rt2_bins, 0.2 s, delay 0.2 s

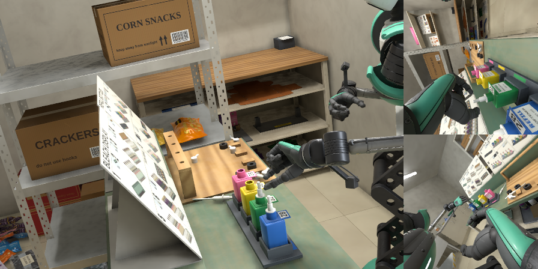R 197 -6 184, -59 80 -1, 80 59 -1, 51, tips 15 14 124, 24 80 126, 6 80 125, -10 40 66, -21 39 60. L 370 458 166, 82 19 -53, -26 97 -5, 22, tips 15 -20 124, 16 -71 125, 7 -44 68, -10 -41 60, -22 -40 55. Base. Camera 68 1492 707, 38 -86 -34, -92 -34 -17

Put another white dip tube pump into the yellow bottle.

0 128 128 128 128 128 128 120 128 128 128 128 128 128 128 128 128 128 128 128 128 128 128 152 108 135 123 155 122 194 128 128 128 128 128 128 129 128 130 128 128 129 128 128 128 128 128 128
